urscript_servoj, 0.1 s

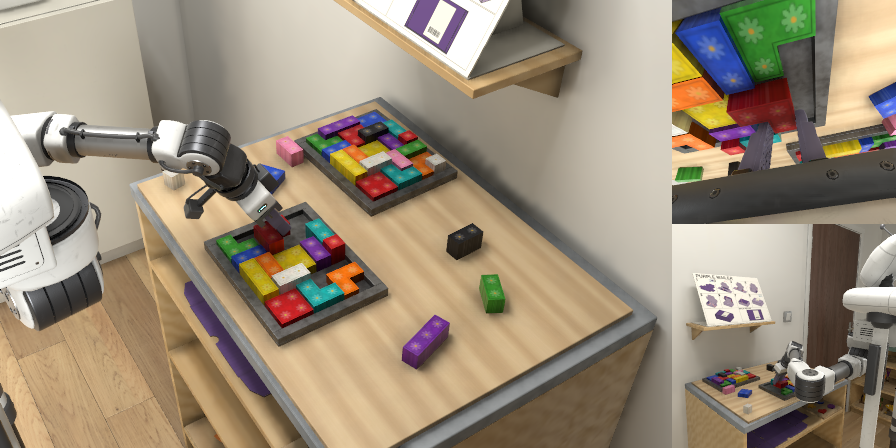R joints -96 87 87 142 -68 -74 -47, 626 132 65, 50 0 -86, 1 100 0, 26. Torso joints 627. Base. Camera 148 -792 953, 41 64 -65, 84 -54 0
servoj([-1.6803, 1.5105, 1.5148, 2.4710, -1.1952, -1.2862, -0.8227])
rq_move(195)
set_torso([0.627])
set_base([0.000, 0.000, 0.0000])

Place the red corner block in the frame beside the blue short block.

servoj([-1.6811, 1.5031, 1.5301, 2.4746, -1.1777, -1.2840, -0.8265])
rq_move(220)
set_base([0.000, 0.000, 0.0002])
